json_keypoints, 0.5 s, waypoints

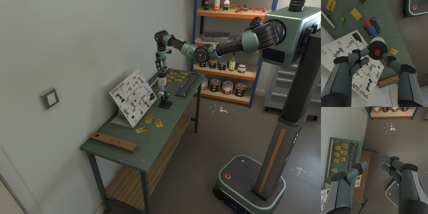R 513 -390 370, 48 -17 -86, -74 -60 -29, 33, tips 0 -26 145, 12 25 147, -12 24 147. L 685 345 343, 7 -1 -100, -97 21 -7, 30, tips 0 27 148, 12 -20 147, -12 -20 147. Base. Camera -350 1269 979, 62 -54 -57, -67 -74 -3
{"right": {"points": [455.7, -369.8, 473.6, 532.6, -373.9, 377.8, 493.1, -405.9, 362.2], "thumb": [0.0, -25.7, 145.1], "index": [11.5, 24.7, 146.5], "middle": [-11.5, 24.4, 146.8]}, "left": {"points": [676.7, 346.3, 462.7, 661.1, 349.9, 341.2, 709.6, 339.3, 344.9], "thumb": [0.0, 26.8, 148.1], "index": [11.5, -20.2, 146.5], "middle": [-11.5, -20.0, 146.9]}, "base": [0.0, 0.0, 0.000]}

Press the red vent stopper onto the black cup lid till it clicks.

{"right": {"points": [456.0, -370.3, 473.2, 533.0, -373.8, 377.4, 493.1, -405.9, 361.5], "thumb": [0.0, -25.8, 145.1], "index": [11.5, 25.1, 146.7], "middle": [-11.5, 24.7, 146.1]}, "left": {"points": [679.3, 345.7, 443.2, 661.0, 349.8, 323.3, 696.7, 341.8, 323.1], "thumb": [0.0, 17.2, 145.7], "index": [11.5, -15.7, 146.5], "middle": [-11.5, -14.5, 146.9]}, "base": [0.0, 0.3, 0.000]}
